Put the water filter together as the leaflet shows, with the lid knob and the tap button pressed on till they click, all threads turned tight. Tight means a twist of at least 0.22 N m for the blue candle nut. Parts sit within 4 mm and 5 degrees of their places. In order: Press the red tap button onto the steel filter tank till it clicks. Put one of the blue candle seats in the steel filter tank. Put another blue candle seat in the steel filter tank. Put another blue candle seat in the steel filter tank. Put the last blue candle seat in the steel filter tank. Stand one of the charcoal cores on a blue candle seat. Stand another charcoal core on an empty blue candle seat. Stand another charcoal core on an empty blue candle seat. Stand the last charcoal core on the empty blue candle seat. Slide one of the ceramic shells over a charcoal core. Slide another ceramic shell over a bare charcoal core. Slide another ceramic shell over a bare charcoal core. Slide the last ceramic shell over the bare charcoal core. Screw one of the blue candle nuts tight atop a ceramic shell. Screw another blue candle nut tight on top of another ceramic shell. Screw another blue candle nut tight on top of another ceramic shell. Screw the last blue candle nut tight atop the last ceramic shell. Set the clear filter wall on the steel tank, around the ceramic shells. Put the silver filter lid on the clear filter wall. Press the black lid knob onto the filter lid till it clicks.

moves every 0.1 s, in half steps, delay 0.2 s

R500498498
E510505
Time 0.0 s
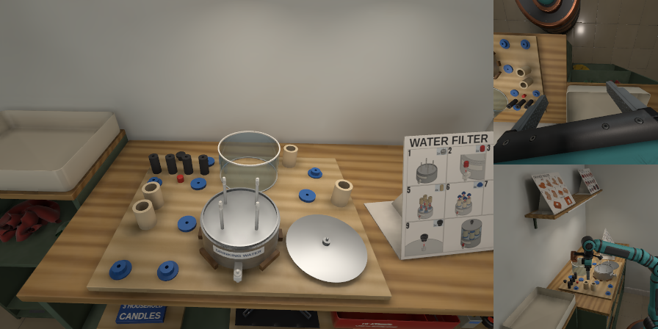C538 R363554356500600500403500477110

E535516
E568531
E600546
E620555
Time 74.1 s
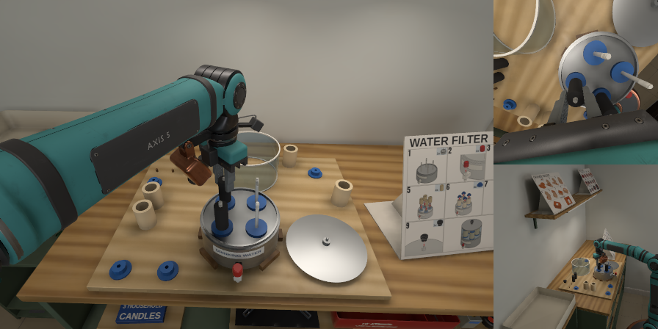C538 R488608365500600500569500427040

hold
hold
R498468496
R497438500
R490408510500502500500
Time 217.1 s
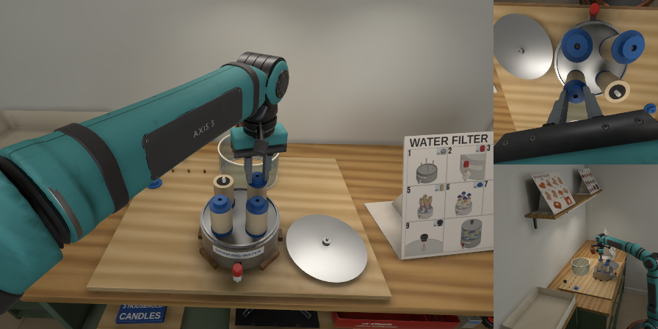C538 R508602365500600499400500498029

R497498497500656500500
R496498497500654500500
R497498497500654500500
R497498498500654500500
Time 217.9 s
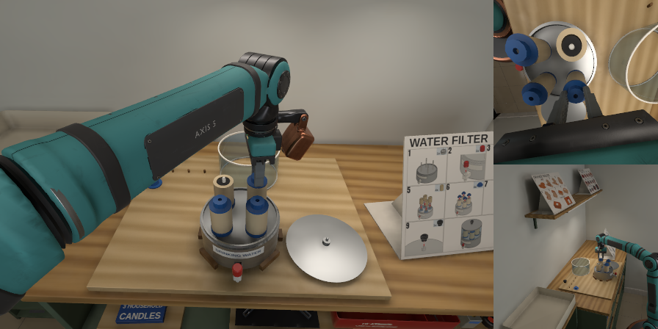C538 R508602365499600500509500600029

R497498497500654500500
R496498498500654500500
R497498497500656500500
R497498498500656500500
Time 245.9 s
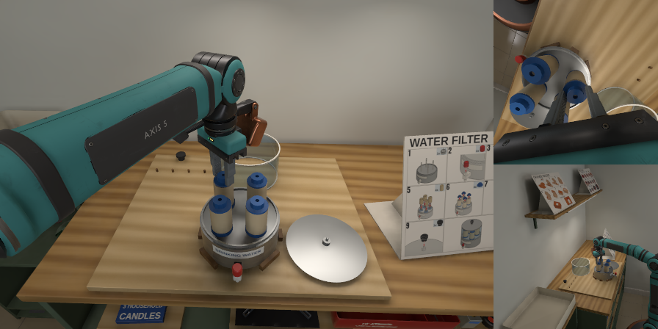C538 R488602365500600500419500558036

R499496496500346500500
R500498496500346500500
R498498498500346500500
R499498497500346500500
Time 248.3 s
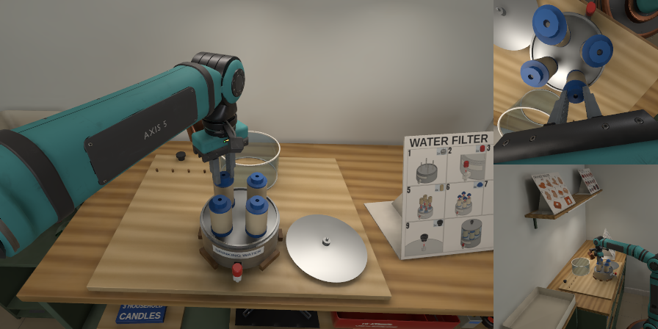C538 R488602365500600500410500457027

R497498497500656500500
R498498496500656500500
R497498496500656500500
R497498497500654500500
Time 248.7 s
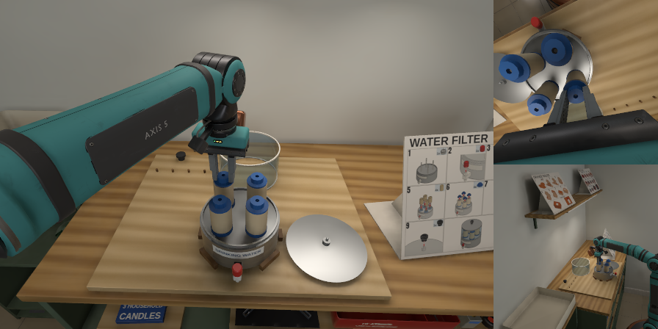C538 R488602365500600500408500539027

R498498497500654500500
R497498497500654500500
R497498498500656500500
R497498497500656500500
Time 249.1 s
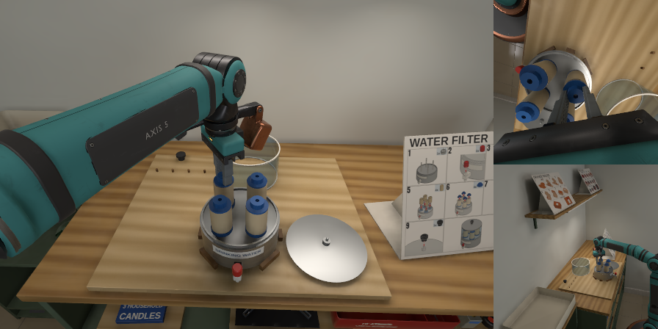C538 R488602365499600500457500590027

R496498498500656500500
R496498498500654500500
R497498497500654500500
R496498497500654500500
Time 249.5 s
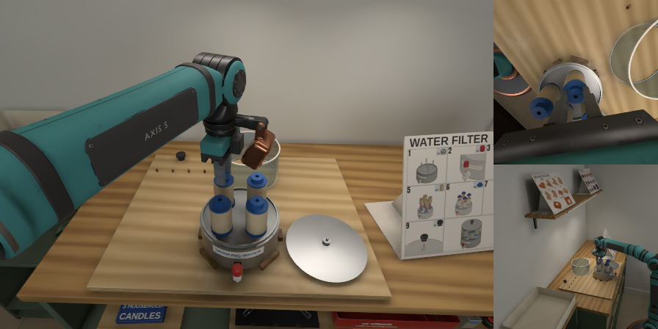C538 R488602365500600500539500592027

R497498497500656500500
R497498498500656500500
R496498498500648500500
R499498498500608500500
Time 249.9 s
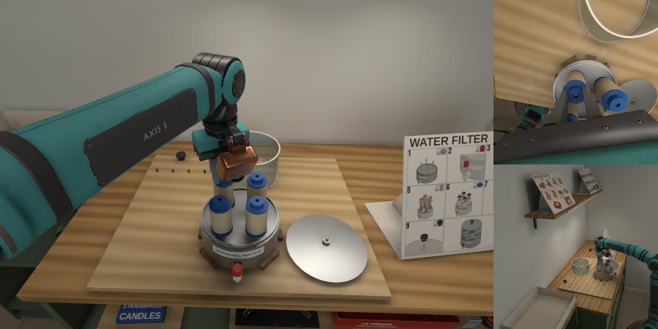C538 R488602365500600500597500523027

R498496498500562500500
hold
R498496498500510500500
hold
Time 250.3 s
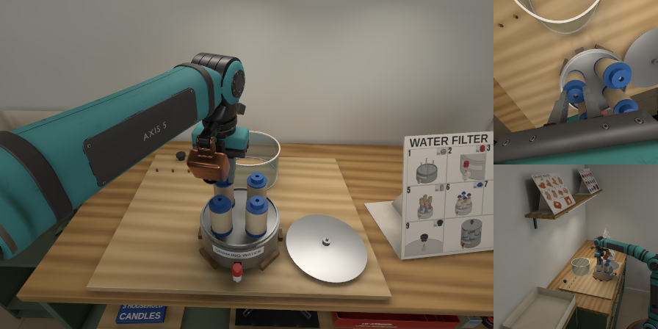C538 R488602365500600500597500477027

hold
hold
R498496499500500500510
R498496499500500500509
hold
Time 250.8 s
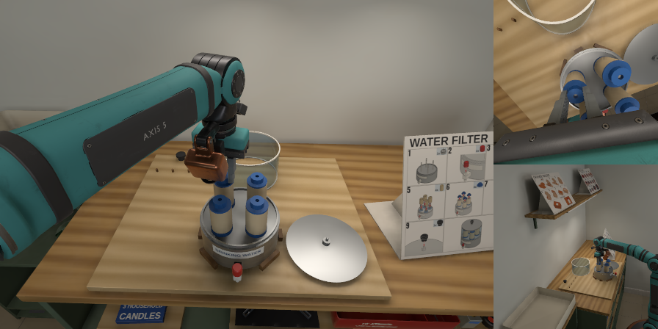C538 R488602365500600500597500475027

hold
R499498496500492500500
R499498496500452500500
R499498496500408500500
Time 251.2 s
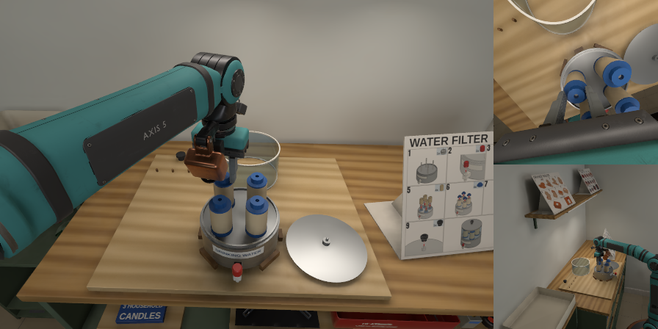C538 R488602365500600500597500475036

R498498498500372500500
R498498498500356500500
R498498498500348500500
R499496497500346500500
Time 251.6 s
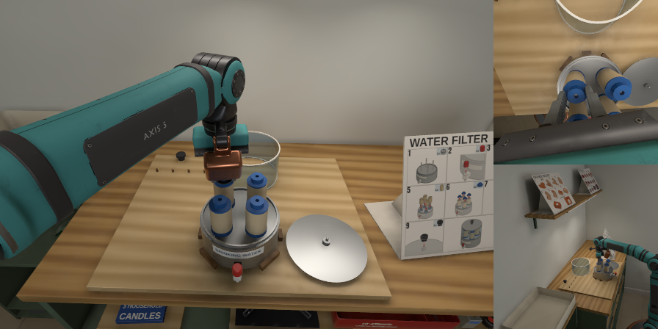C538 R488602365500600500595500532036

R499496497500346500500
R499496499500346500500
R498498497500346500500
R498498496500344500500
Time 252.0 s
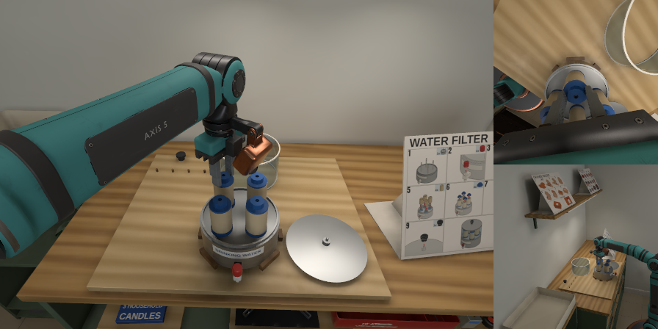C538 R488602365500600500541500591036

R497498496500344500500
R498496498502344500500
R498496498502346500500
R499496497502346501500
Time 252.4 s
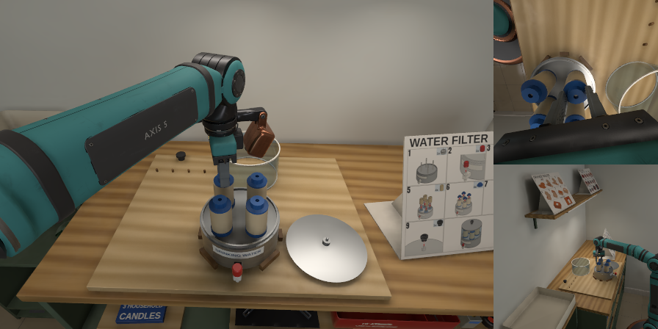C538 R488602365500600499459501591036

R500498497500346500500
R499498499500346500500
R499498498500346500500
R499498498500344500500
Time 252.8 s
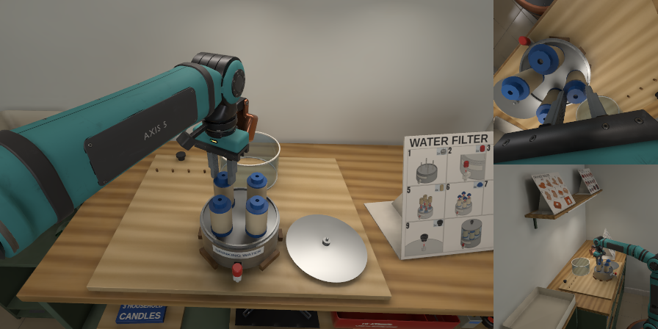C538 R488602365500600500405500531036

R500496496500344500500
R498496498500344500500
R499496497500346500500
R499498497500346500500
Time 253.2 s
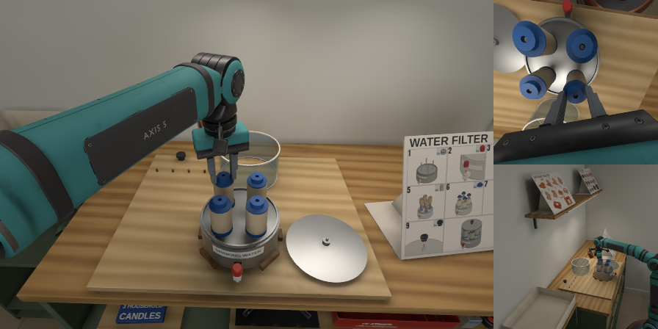C538 R488602365500600500414500450036

R500498497500346500500
R498498497500352500500
R497496497500392500500
R498496498500436500500
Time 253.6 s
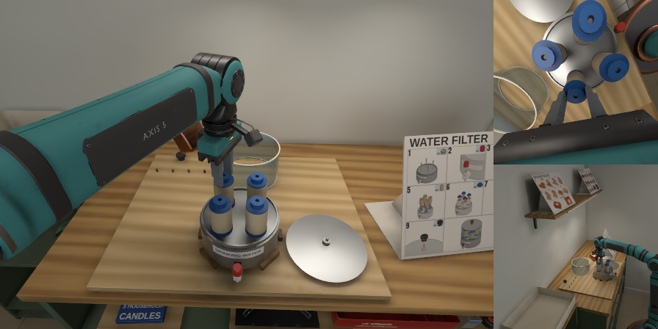C538 R488602365501600500479500402036

hold
R500498498500490500485
hold
R498498496500500500500
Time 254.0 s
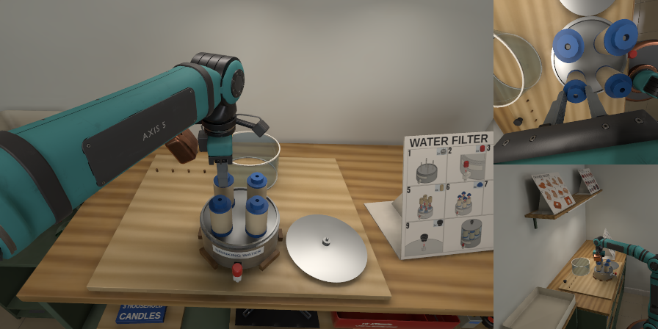C538 R488602365500600500507500400030

R498498498
R498498498500508500500
R498498498500544500500
R498498498500584500490
R498498498500618500500
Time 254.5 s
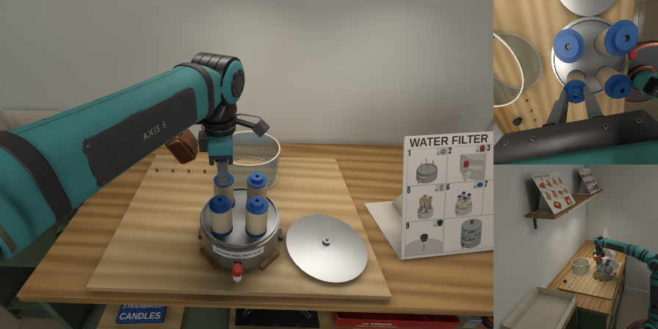C538 R488602365500600500505500400029

R498498496500632500500
R499498496500638500500
R498498496500640500500
R498498497500642500500
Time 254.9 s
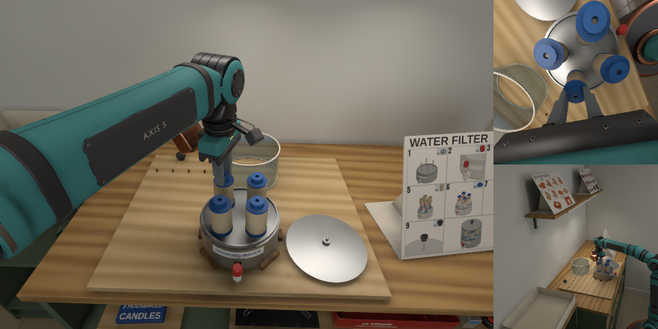C538 R488602365500600500455500410029

R498498496500642500500
R498498496500642500500
R497498497500642500500
R498498498500644500500
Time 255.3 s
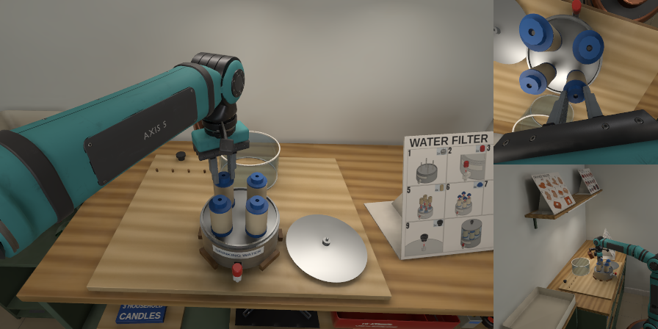C538 R488602365500600500403500475029

R498498496500644500500
R497498497500642500500
R497498497500642500500
R498498497500642500500
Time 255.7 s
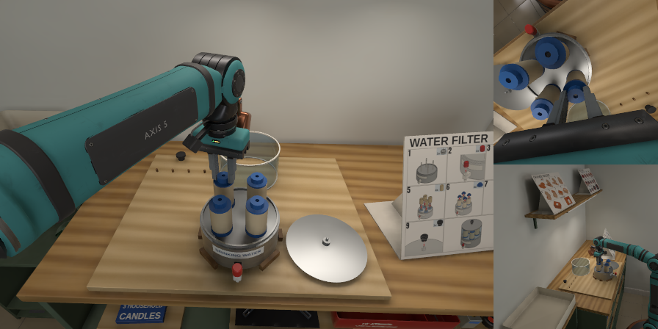C538 R488602365500600499413500550029

R497498497500642500500
R497498498500642500500
R497498497500642500500
R496498497500642500500
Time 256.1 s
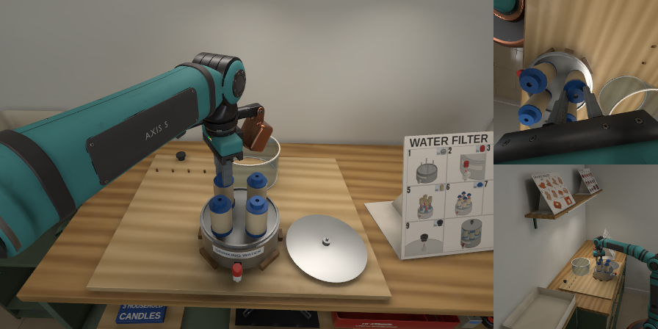C538 R488602365500600500472500596029

R498498498500638500500
R500498498500602500490
hold
R500498496500528500490
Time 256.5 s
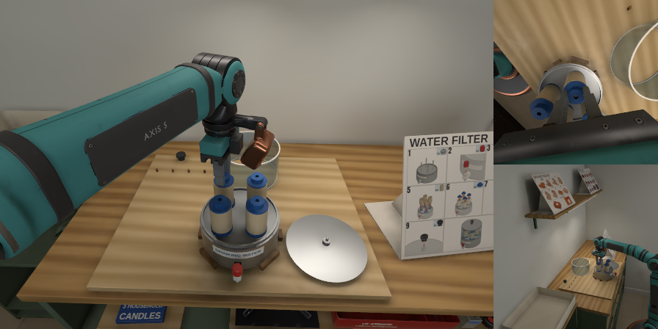C538 R488602365499600500544500590027

hold
hold
hold
hold
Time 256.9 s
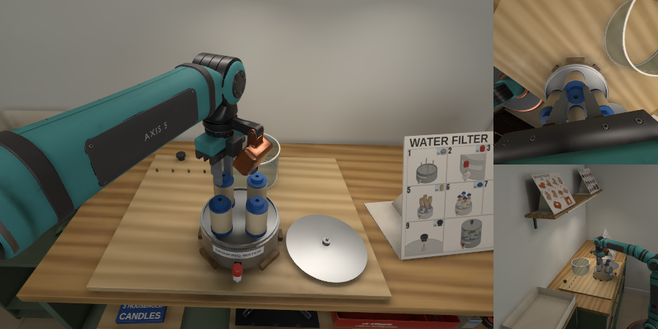C538 R488602365499600500558500582028

hold
R498498497499504498513
hold
hold
R499496498500502500500
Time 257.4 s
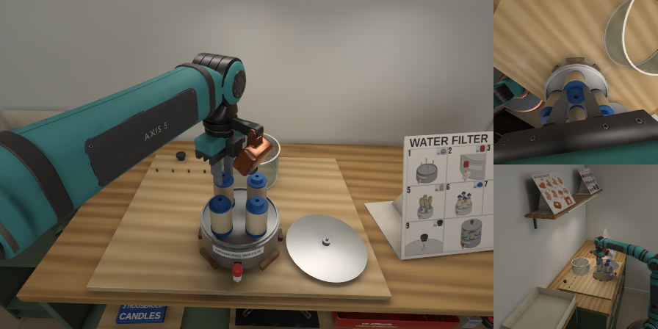C538 R488602365500600500559500581041

R499482498
R499456498
R501426502
R502402509500496500500
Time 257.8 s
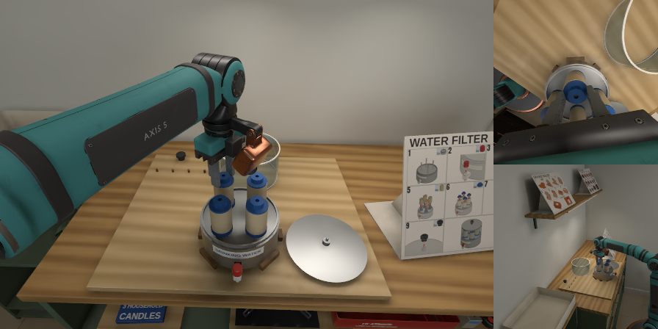C538 R488601365500600500560500580041

R509406533500488500490
R518432569500476500500
R527470596500466500479
R532506613500462500500
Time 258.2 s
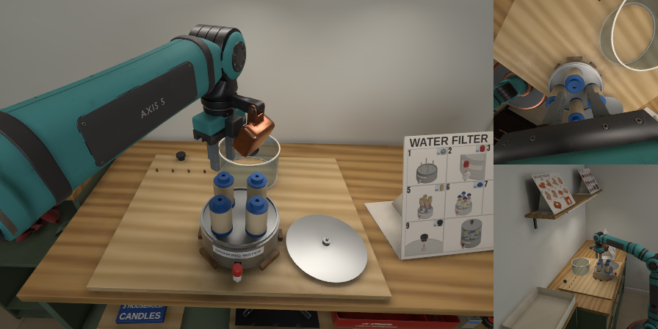C538 R489588368500600500557500582032

R531538610500462500500
R527566599500466500500
R521588578502472499500
R514600555502480499500
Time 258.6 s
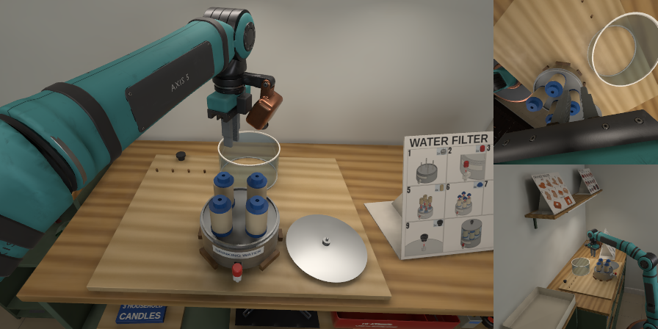C538 R494589385500600499540501592020

R508596533502488499497
R503580516502494499497
R502554506
R500530500
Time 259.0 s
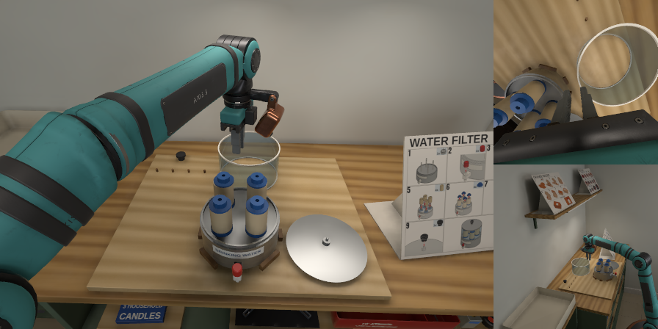C538 R496604394500600500530500595017

R499512498500500500500
hold
hold
hold
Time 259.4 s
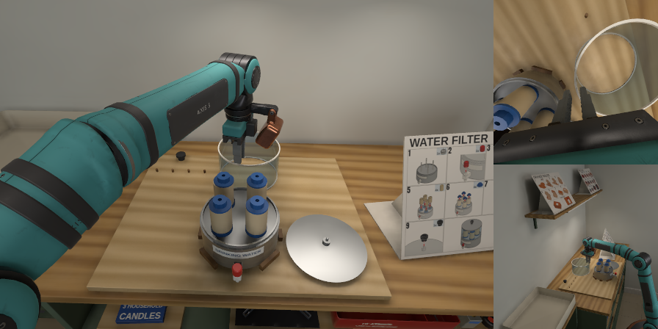C538 R497609395500600500529500596017

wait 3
R499512498
R499528498
R499538498
R498538499
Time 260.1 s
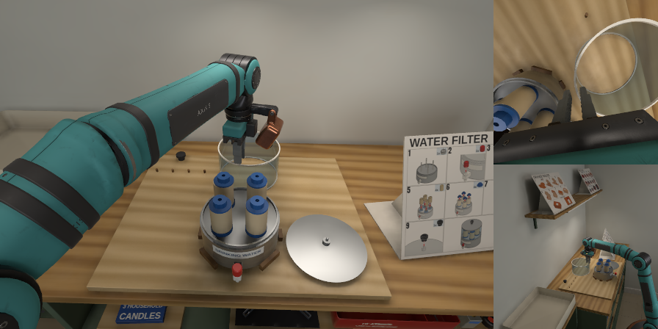C538 R497611395500600500529500596017

R497530497
R497522497
hold
hold
